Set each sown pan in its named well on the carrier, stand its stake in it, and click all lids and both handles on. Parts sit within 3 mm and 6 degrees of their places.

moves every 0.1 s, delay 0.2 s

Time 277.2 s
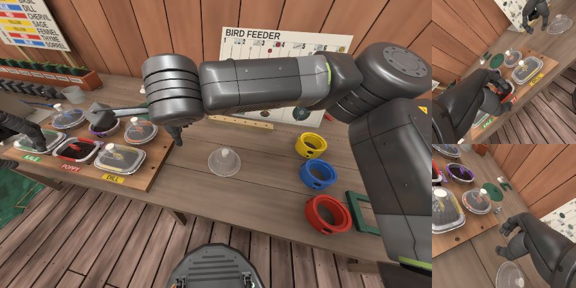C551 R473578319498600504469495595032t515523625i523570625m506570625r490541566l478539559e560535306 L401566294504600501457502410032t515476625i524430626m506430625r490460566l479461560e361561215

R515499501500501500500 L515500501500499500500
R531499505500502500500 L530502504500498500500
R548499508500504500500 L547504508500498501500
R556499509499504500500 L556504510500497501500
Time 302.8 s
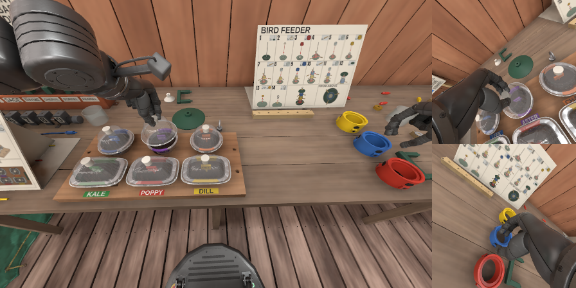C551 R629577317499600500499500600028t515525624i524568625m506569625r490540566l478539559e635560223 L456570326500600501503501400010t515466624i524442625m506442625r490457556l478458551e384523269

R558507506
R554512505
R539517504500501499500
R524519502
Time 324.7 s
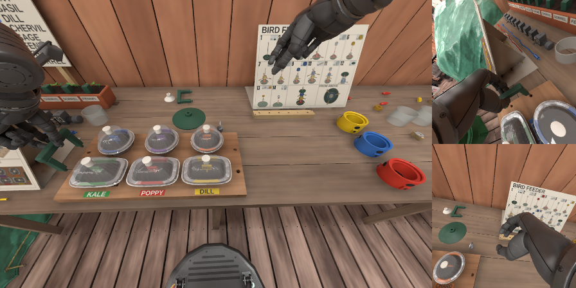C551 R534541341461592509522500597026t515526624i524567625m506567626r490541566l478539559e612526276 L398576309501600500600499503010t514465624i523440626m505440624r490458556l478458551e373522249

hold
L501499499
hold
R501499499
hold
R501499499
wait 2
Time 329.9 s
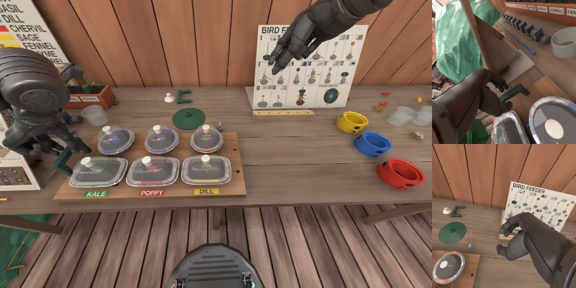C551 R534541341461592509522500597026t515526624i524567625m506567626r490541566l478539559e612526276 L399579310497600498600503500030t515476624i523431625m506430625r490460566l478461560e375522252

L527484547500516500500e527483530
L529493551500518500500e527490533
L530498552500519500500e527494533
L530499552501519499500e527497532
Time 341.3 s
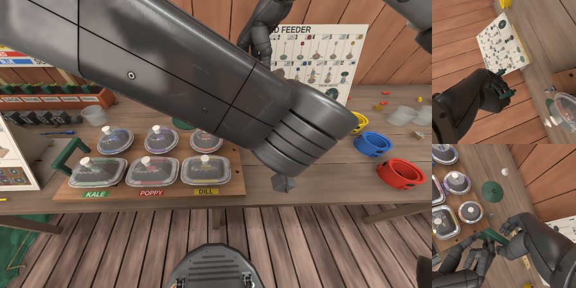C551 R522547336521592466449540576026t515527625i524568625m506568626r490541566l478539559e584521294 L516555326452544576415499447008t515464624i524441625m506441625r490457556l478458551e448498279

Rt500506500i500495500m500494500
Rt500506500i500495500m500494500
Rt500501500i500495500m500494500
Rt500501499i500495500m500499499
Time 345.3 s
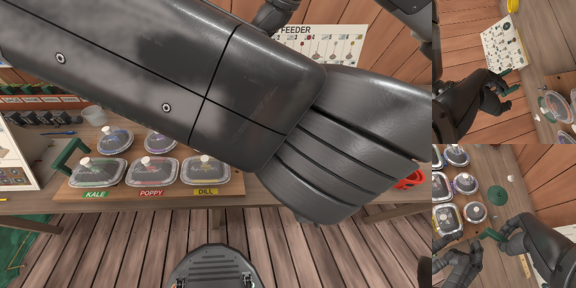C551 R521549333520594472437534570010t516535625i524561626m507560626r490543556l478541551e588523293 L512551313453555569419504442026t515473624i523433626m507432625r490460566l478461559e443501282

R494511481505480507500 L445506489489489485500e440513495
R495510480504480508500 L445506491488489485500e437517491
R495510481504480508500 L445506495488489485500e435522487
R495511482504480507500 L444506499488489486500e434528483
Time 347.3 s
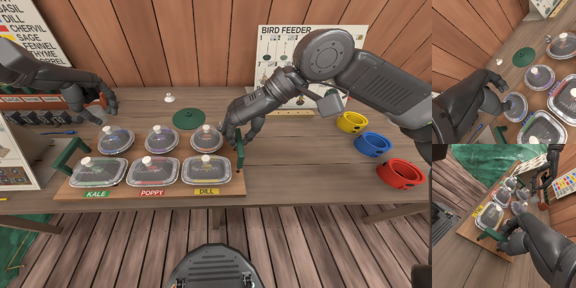C551 R514576312500600500400500497010t516535625i523561626m507560626r490543556l478541551e607551289 L429564323500600500469500405026t515473624i523433626m507432625r490460566l478461559e367543250

hold
Rt503528488 L501499499
R502499499 L503499500
hold
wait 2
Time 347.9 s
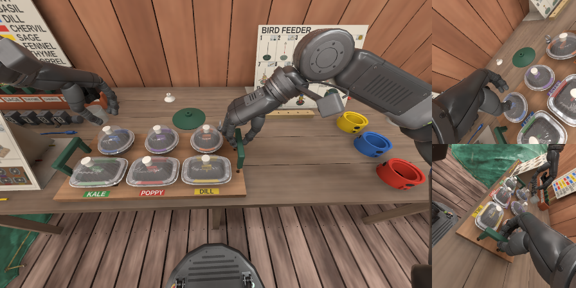C551 R515576312500600500400500497010t516535625i523560626m507560626r490543556l478541551e607551289 L430564323500600500469500405026t515473624i523433626m507432625r490460566l478461559e367543251

R501509499501499500500
R501518499502498501500
R501522499
R500517499 L501499499
R500515499
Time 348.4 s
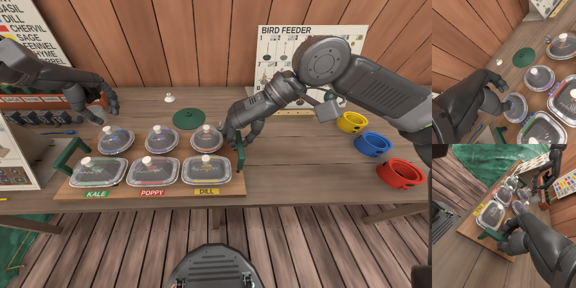C551 R515579312500600501400500496010t516535625i523560626m507560626r490543556l478541551e608553288 L430564323500600500469500405026t515473624i523433626m507432625r490460566l478461559e367543251

R501515499
R502515499
R501511500t503530487i499487495
R501504500
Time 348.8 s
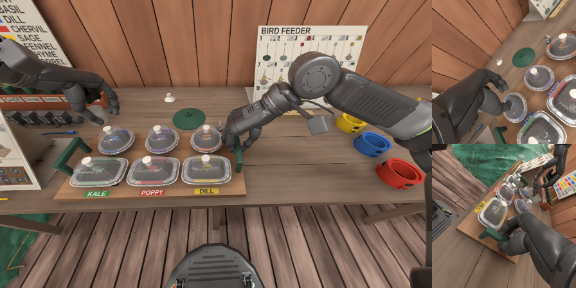C551 R514584313499600503400499495010t515535625i523560625m507560625r490543556l478541551e609556288 L430564323500600500469500405026t515473624i523433626m507432625r490460566l478461559e367543251

R501499500
R501495499
R501492499e500493500
R500492499 Le500497498
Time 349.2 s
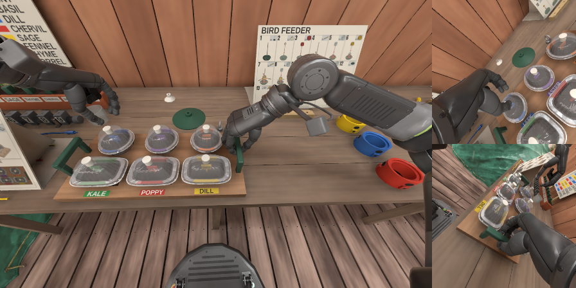C551 R515585313499600502400499495010t516535625i524560625m507560625r490543556l478541551e608556288 L430564323500600500469500405026t515473624i523433626m507432625r490460566l478461559e367543251

hold
hold
hold
hold
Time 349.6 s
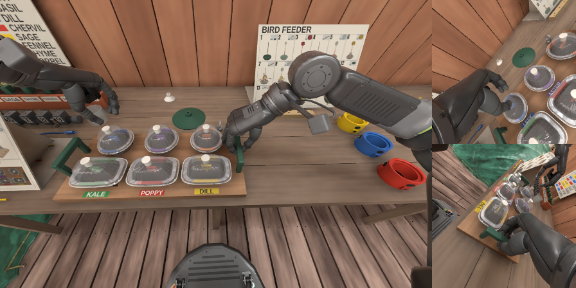C551 R515584312499600502400499495010t516535625i524560625m507560626r490543556l478541551e608554288 L430564323500600500469500405026t515473624i523433626m507432625r490460566l478461559e367542250

R501498499
R501499499t502523491i498490496m499489495
R501500499t500508498i499497499m500496499
Rt500499500i500501500m500501500
Rt500499500i500501500m500501500
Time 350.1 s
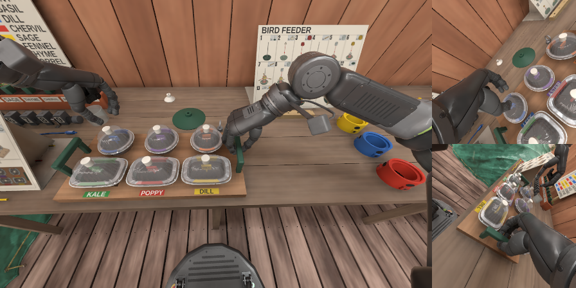C551 R515584312499600502400499495011t516534625i524560625m507560626r490543556l478541551e609555287 L430564323500600500469500405026t515473624i523433626m507432625r490460566l478461559e367542250

R500498499t500499500i500502500m500502500
Rt500498500i500502500m500502500
Rt500494499i500505500m500505499r500499501l500499501
Rt500490499i500508500m500507499r500499502l501497503
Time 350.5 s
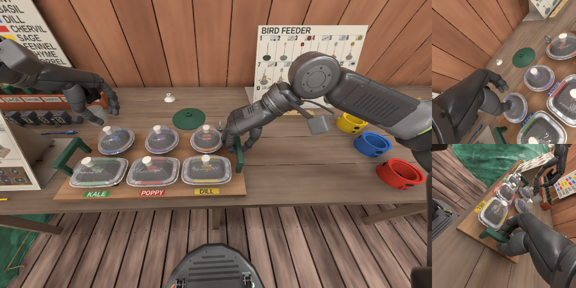C551 R515584313499600502400499495016t516532625i524562625m507562626r490543556l478541551e608555288 L430564323500600500469500405026t515473624i523433626m507432625r490460566l478461559e367542251

Rt500493499i500505500r500498506l500499504
Rt499497500m499503500r500499504l501499503
Rr500499506l501500505
Rr500499505
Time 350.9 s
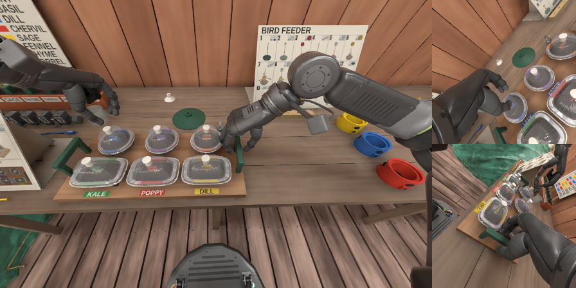C551 R515584313499600502400499495030t516524624i524569625m507568625r490542558l478539553e608555288 L430564323500600500469500405026t515473624i523433626m507432625r490460566l478461559e367542250

Rt500501500i499500500l500500503
Rl500500502
Rr500500501
R501499499
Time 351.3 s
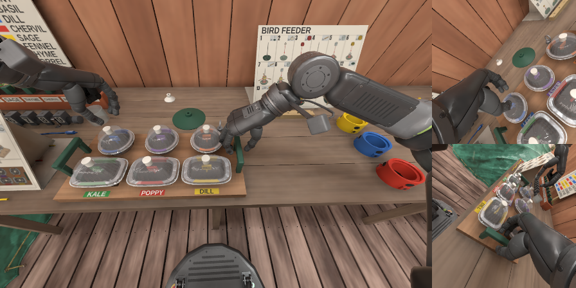C551 R515584313499600502400499495030t515524625i524569625m506569625r490540565l478539558e608555288 L430564323500600500469500405026t515473624i523433626m507432625r490460566l478461559e367542250

R501492499
R501480499
R507466497
R518458492
R530456488
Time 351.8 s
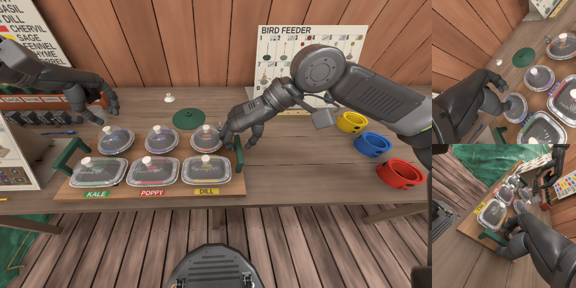C551 R515579313499600502400499495030t515524625i523569625m506569625r490540566l478539559e608554288 L430564323500600500469500405026t515473624i523433626m507432625r490460566l478461559e367542250

R537460485
R535467486e519490479
R529475488e515491482
R519484492
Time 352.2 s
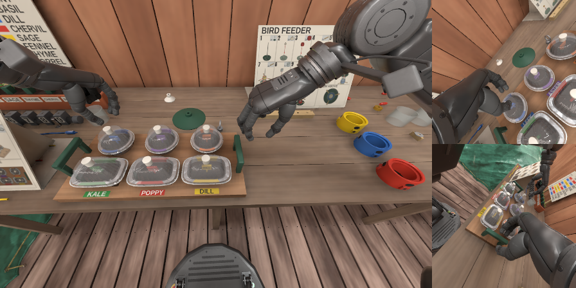C551 R526564308499600502400499495030t515524625i523569625m506569625r490540566l478539559e613548283 L430564323500600500469500405026t515473624i523433626m507432625r490460566l478461559e367542251

R509492496
hold
hold
hold
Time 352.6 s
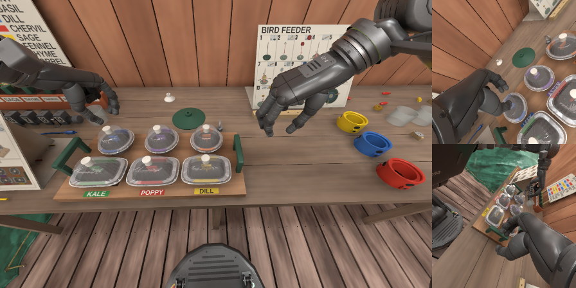C551 R532558306499600502400499495030t515524625i523569625m506569625r490540566l478539559e617546278 L430564323500600500469500405026t515473624i523433626m507432625r490460566l478461559e367542251

hold
R501499499
hold
hold
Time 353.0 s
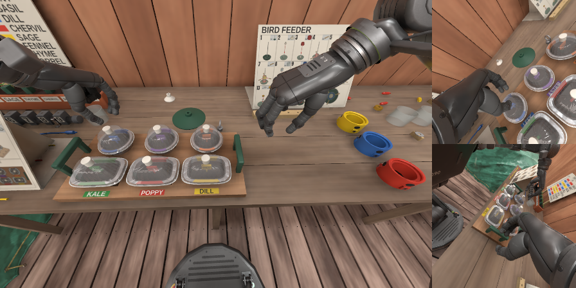C551 R532558306499600502400499495030t515524625i523569625m506569625r490540566l478539559e617546278 L430564323500600500469500405026t515473624i523433626m507432625r490460566l478461559e367542251

hold
R500499499
hold
hold
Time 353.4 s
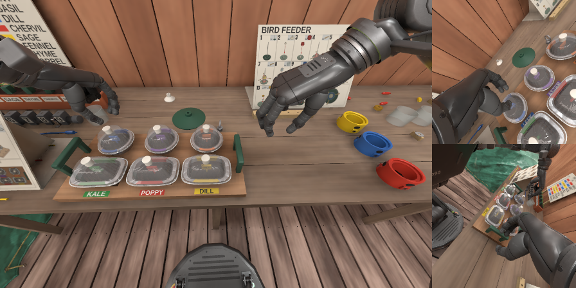C551 R532558306499600502400499495030t515524625i523569625m506569625r490540566l478539559e617546278 L430564323500600500469500405026t515473624i523433626m507432625r490460566l478461559e367542251

done
